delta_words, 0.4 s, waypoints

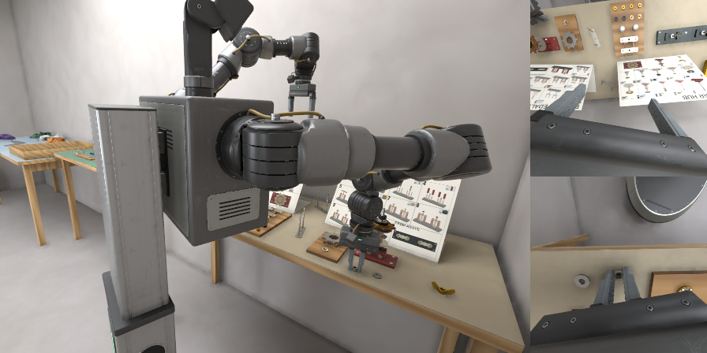R 302 475 702, 0 100 0, -92 0 39, 16. L 150 35 1122, 0 100 0, -59 0 81, 110. Base. Camera 488, 1 27 96, 100 -5 0

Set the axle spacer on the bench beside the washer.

R right 0 open 11 L right 0 B500500500
